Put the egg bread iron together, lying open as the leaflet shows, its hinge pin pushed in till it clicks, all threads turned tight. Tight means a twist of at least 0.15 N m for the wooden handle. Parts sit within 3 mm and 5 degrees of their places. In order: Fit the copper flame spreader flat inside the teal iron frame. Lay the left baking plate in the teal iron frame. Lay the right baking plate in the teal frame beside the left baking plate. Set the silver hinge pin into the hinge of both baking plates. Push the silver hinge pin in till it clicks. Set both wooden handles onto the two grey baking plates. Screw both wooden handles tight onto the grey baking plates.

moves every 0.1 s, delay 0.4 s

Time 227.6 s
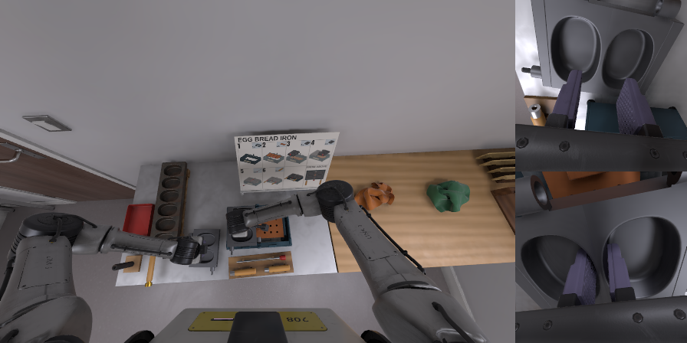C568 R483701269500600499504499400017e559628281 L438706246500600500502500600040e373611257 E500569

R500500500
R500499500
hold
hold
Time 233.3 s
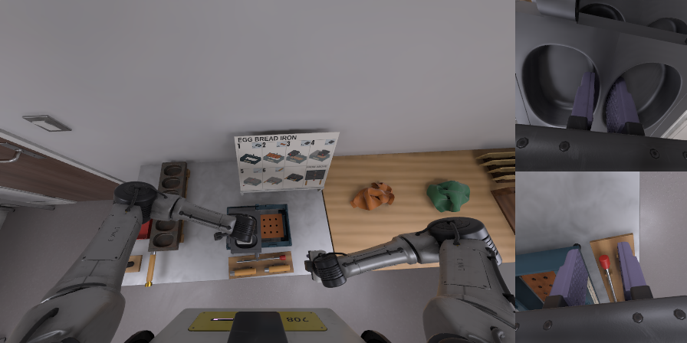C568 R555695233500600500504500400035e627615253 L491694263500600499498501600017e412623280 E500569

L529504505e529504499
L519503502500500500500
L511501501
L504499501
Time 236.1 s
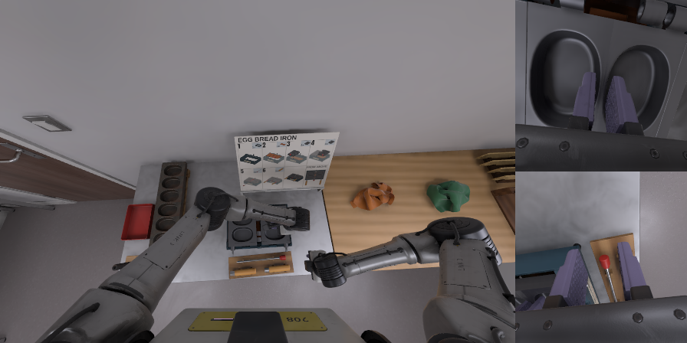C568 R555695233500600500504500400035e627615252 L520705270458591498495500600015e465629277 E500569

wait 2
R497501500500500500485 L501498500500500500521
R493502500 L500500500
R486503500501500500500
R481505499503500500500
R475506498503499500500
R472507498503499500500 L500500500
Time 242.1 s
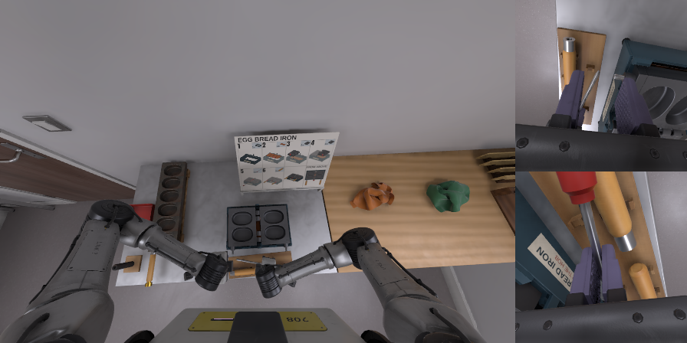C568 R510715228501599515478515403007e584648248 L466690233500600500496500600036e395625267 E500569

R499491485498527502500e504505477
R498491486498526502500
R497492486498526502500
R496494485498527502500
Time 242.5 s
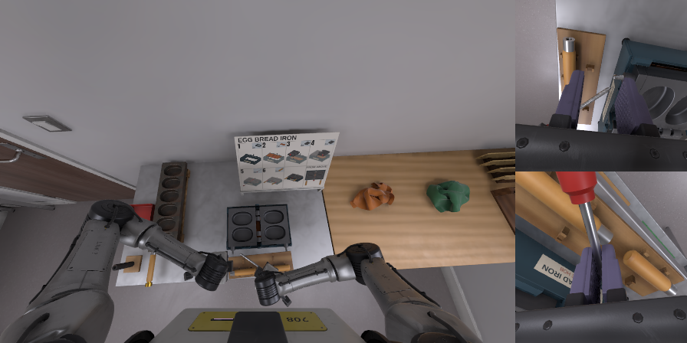C568 R509711221503599510441510420007e586651237 L466690233500600500496500600036e395625267 E500569

R494495485497527502500
R493496486497526502500e497503475
R492497488498524502500e496503478
R492498490499520502500e496502480
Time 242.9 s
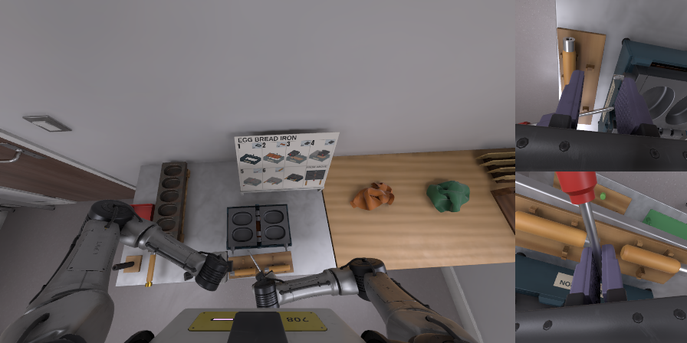C568 R508707215503600505414505449007e587653226 L466690233500600500496500600036e395625267 E500569

R494499492499514502500e497501484
R496499495499509501500e498501490
R499499498
R499499499500501500500
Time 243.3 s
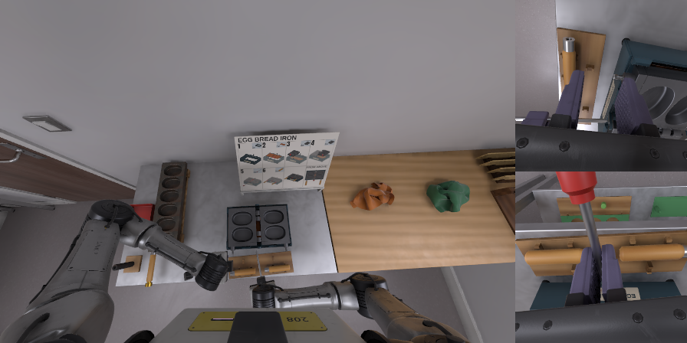C568 R505706210501600501401501484007e586655215 L466690233500600500496500600036e395625267 E500569

hold
R500500500
hold
R501500501
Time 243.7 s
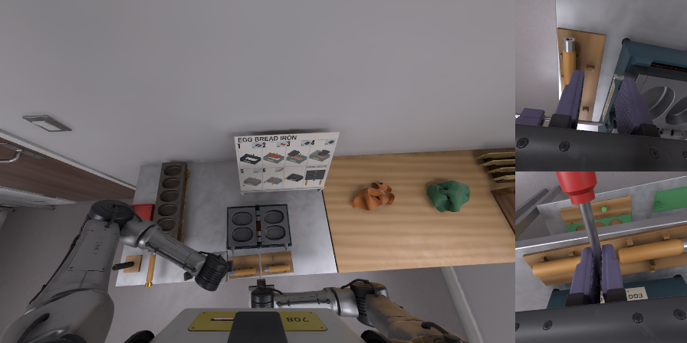C568 R504705208500600500400500495007e585655210 L466690233500600500496500600036e395625267 E500569

R500500502
R500500505
R500500508
R500500511
R500500513
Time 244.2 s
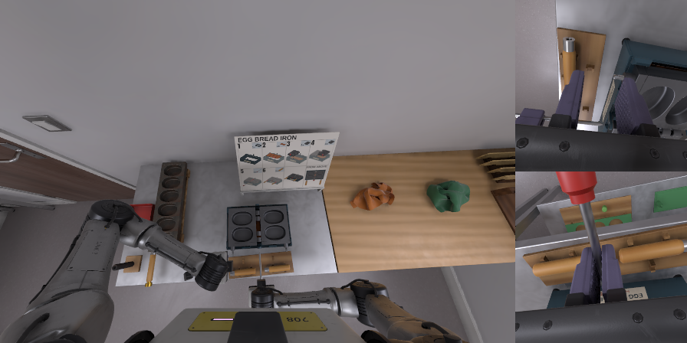C568 R504705208500600500400500495007e585655210 L466690233500600500496500600036e395625267 E500569

R499500516
R499500519
R499500524e499499516
R499500526e498499518
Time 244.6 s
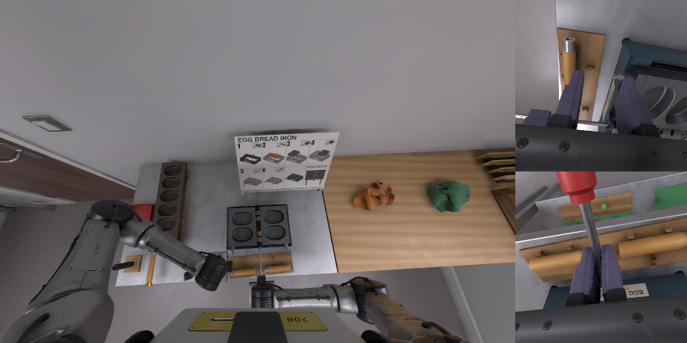C568 R504706211500600500400500495007e585655211 L466690233500600500496500600036e395625267 E500569

R498500528
R498500528
R499500529
R499500527
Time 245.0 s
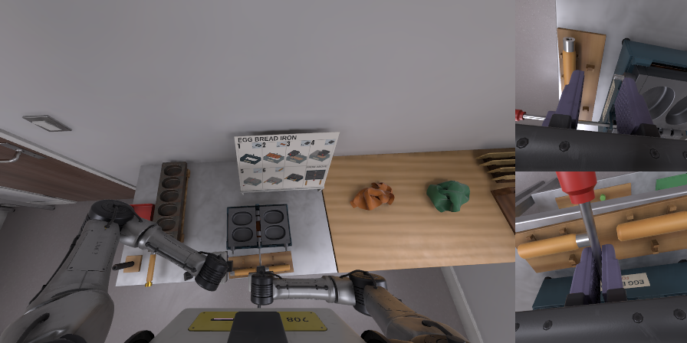C568 R503706220500600500400500495007e585655216 L466690233500600500496500600036e395625267 E500569

R499500522
R499500520
R500500516
R500500516
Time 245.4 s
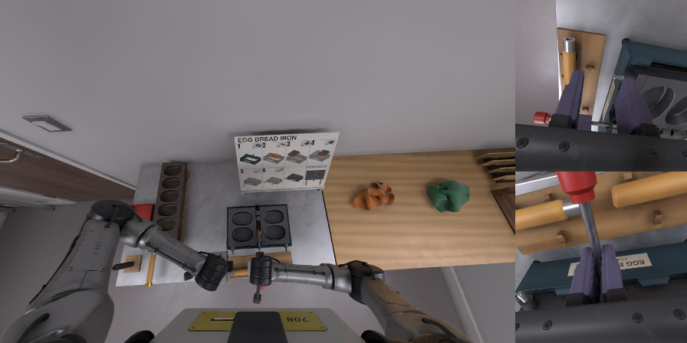C568 R503706233500600500400500495007e584655223 L466690233500600500496500600036e395625267 E500569

hold
hold
hold
R500500502500500500500
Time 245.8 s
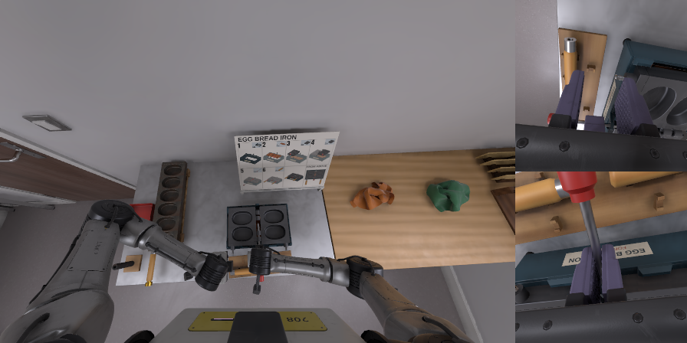C568 R502706238500600498400500495007e583654226 L466690233500600500496500600036e395625267 E500569

hold
hold
hold
R500500501
hold
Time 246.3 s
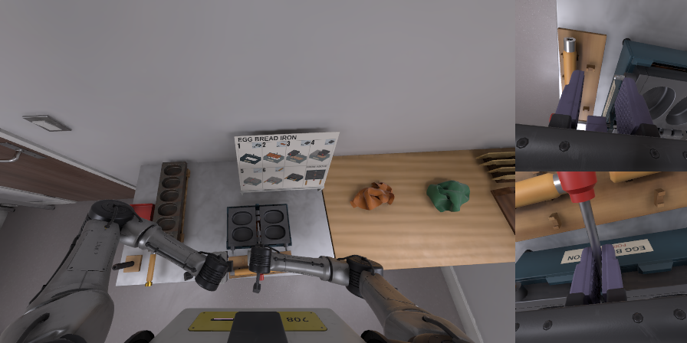C568 R502706238500600498400500495007e583654227 L466690233500600500496500600036e395625267 E500569

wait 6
R500500501500500500510
hold
hold
hold
hold
R500500499
hold
R500497501501500500500
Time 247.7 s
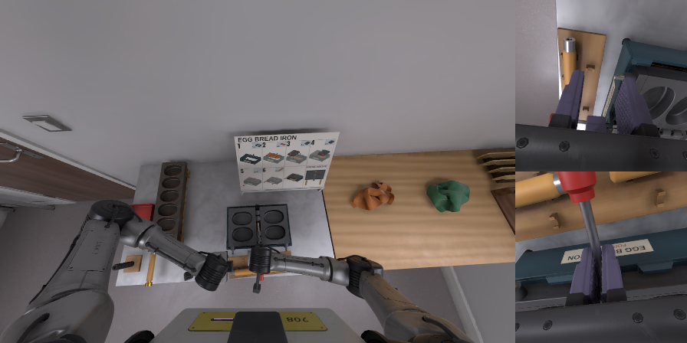C568 R502706238500600498400500495009e583655227 L466690233500600500496500600036e395625267 E500569

R500494503502500500483
R500488498
R501483488
R501483473
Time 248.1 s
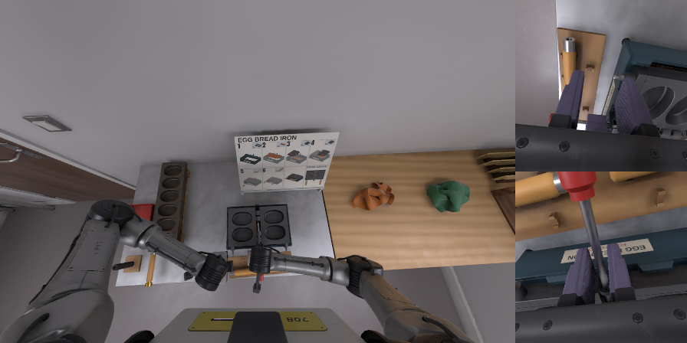C568 R503705238500600499400500495017e583655227 L466690233500600500496500600036e395625267 E500569

R502487461
R502493452e503502476
R502499450e503501475
R502506456e503500476
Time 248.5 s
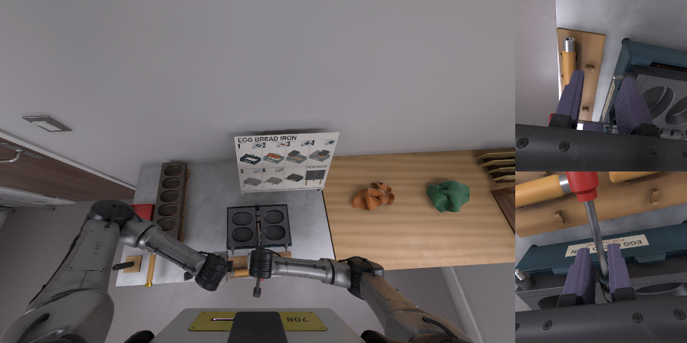C568 R503701237500600500400500495017e584655226 L466690233500600500496500600036e395625267 E500569

R502513465e502500479
R501518481e502500488
R500519495e500500497
R499514508e500500505
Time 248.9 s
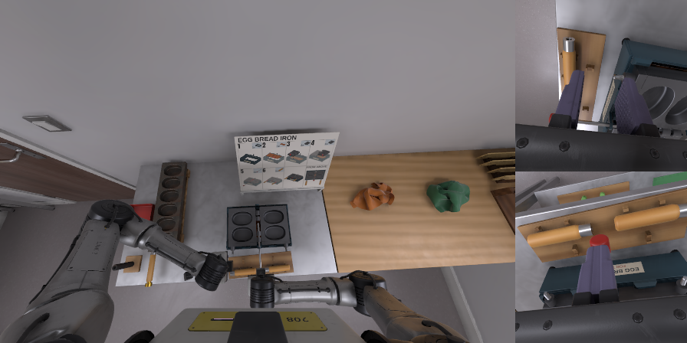C568 R503697218500600500400500495000e585655216 L466690233500600500496500600036e395625267 E500569

R499507517e500500510
R499502523e499500513
R499500529e499500515
R499500536e499500518
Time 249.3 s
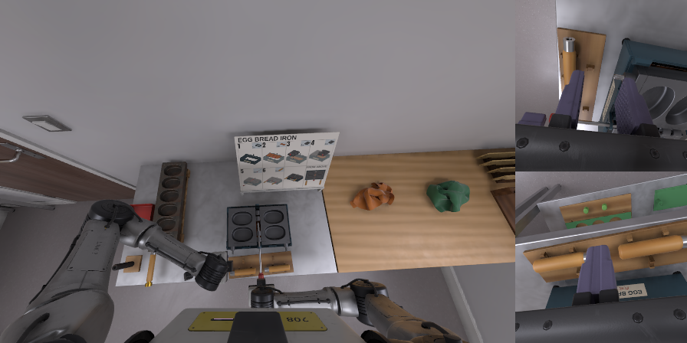C568 R504705209500600500400500495000e585655210 L466690233500600500496500600036e395625267 E500569

R499500537501501500500e498499519
R499501536
R499501533
R499501529
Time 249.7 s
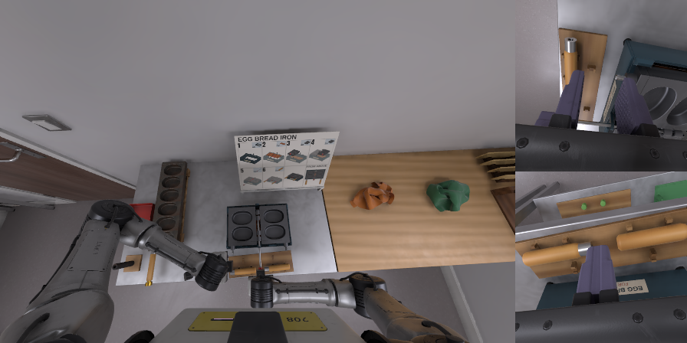C568 R503706216500600499400500495000e585655215 L466690232500600500496500600036e395625268 E500569

R500501525
R500501521
R500501518
R500501515
